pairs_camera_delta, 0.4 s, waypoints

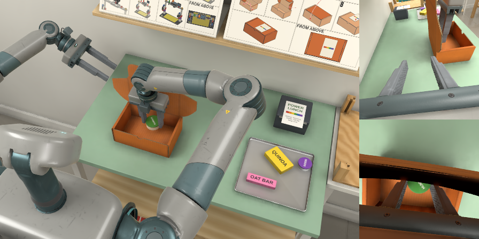R -99 8 1406, 3 53 84, 94 27 -21, 54. L -268 -182 1456, 83 53 18, -34 73 -60, 57. Base. Camera 1157, 1 -63 -78

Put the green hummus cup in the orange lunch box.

R: position x=+4 y=+16 z=+35 rotation rx=+0.5 ry=+0.0 rz=-0.1 grip=+10 | L: position x=-1 y=+0 z=-1 | base forward=+0 left=+0 turn_left=+0.0
